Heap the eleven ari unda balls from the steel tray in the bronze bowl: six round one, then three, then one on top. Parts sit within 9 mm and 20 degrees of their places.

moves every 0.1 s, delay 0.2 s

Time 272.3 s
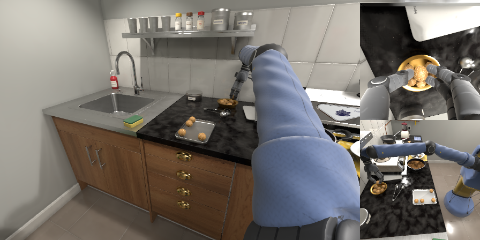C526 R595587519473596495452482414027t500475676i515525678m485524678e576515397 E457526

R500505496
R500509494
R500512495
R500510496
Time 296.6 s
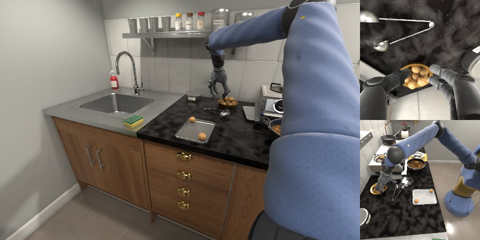C526 R564580505518593532434488574045t500465677i515533678m485533678e589484376 E457526

R465500457499480501500
R464499458499481501500
R464499458499481502500
R464499457499480502500
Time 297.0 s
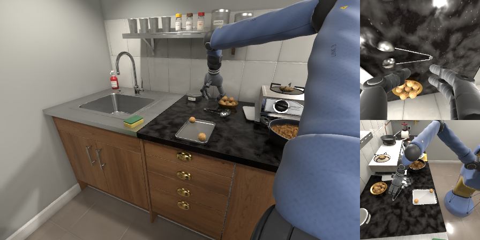C526 R548580488508593537416487552045t500465677i515533678m485533678e603482368 E457526

R465500457499480502500e523512492
R465500458499480501500e520514496
R465502459499480501500
R468507463499480502500
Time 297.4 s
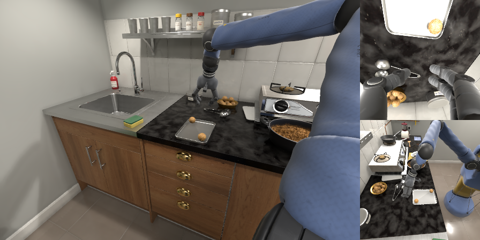C526 R533580471497592538405485527045t500465677i515533678m485533678e612483362 E457526

R474512469498480502500
R484515480498483501500
R492515490499487501500
R497510496499492501500
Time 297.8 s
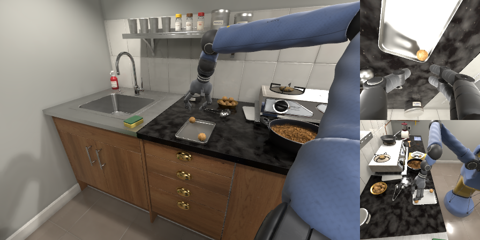C526 R520583456485592535401484499045t500465677i515533678m485533678e619488360 E457526

hold
hold
hold
hold
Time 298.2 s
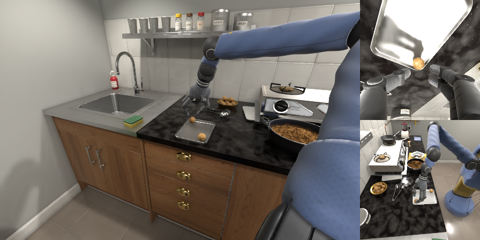C526 R517588453480593532402483486045t500465677i515533678m485533678e621492361 E457526

hold
hold
R500499499
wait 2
R499498499
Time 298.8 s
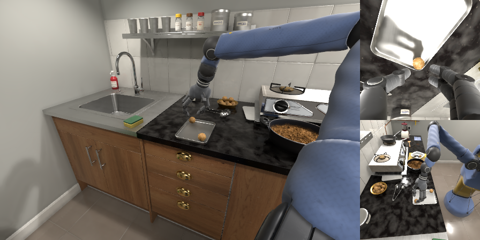C526 R518588453480593532402483487045t500465677i515533678m485533678e621492361 E457526

hold
R500505499t500506500i500495500m500495500
R501519499
R501527499t500506500i500495500
R501523499t500506500i500495500m500496500
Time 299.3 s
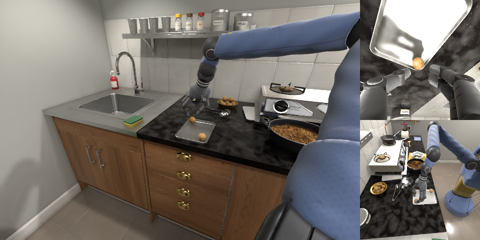C526 R517589453480593532402483487043t500467677i515532678m485532678e621493362 E457526

R501512499t500506500i500495500m500496500
R500503498t500503500i500495500m500496500
Ri500499499m500501500
Rt500505498i500497498m500499499
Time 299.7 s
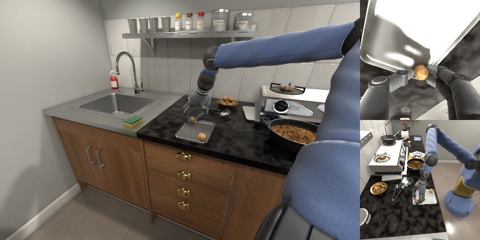C526 R518598453480593532402483487030t500474677i515527678m485526678e622498364 E457526

Rt500508497i500495498m500496499
Rt500509497i500493499m500494499
hold
hold
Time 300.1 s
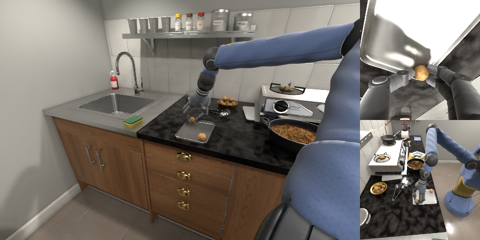C526 R518598453480593532402483487029t500475677i515527678m485526678e622498364 E457526

R500495499i500493498
R500487499
R501475500500501500500
R503464501500503500500
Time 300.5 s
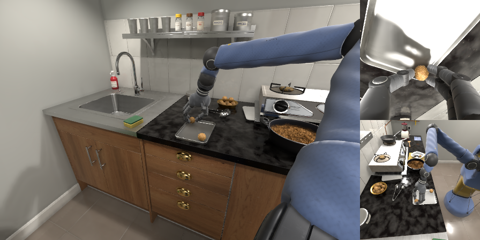C526 R518598453480593532402483487027t500476676i515526678m485525678e622498364 E457526

R509460508501504500500
R519463517500504500500
R530473527500504500500
R536485533500505500500e501500498
